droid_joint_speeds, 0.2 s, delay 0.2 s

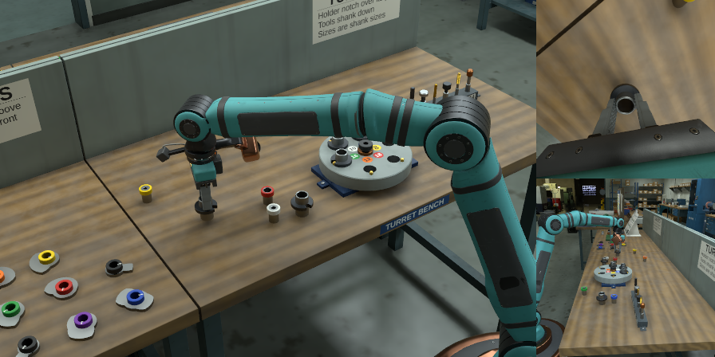R joints -45 18 81 0 81 150, 611 553 63, 0 0 -100, 97 -25 0, 31. Base. Camera -675 1038 1102, 72 -37 -59, -47 -88 -3

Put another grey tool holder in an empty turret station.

[0.21, -0.26, 0.21, 0.00, 0.05, -0.62, 0.81, 0.000, 0.000, 0.00]
